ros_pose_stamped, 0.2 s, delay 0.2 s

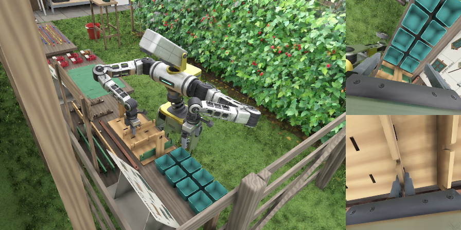R 318 -84 56, -1 0 -100, 20 98 0, 7. L 290 330 245, 0 0 -100, 100 10 0, 110. Base. Camera 1059 843 1105, -61 -50 -61, -66 75 4
right_pose: {position: {x: 0.3181, y: -0.0837, z: 0.0562}, orientation: {x: -0.102, y: -0.995, z: -0.002, w: 0.003}}
right_gripper: {position: 0.0074}
left_pose: {position: {x: 0.2904, y: 0.3304, z: 0.2449}, orientation: {x: 0.672, y: 0.741, z: -0.001, w: 0.002}}
left_gripper: {position: 0.1100}
base: {forward: 0.0000, left: 0.0000, turn_left: 0.000}

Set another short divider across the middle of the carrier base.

right_pose: {position: {x: 0.3173, y: -0.0834, z: 0.0526}, orientation: {x: -0.102, y: -0.995, z: 0.003, w: 0.003}}
right_gripper: {position: 0.0004}
left_pose: {position: {x: 0.2904, y: 0.3302, z: 0.2452}, orientation: {x: 0.672, y: 0.740, z: -0.001, w: 0.002}}
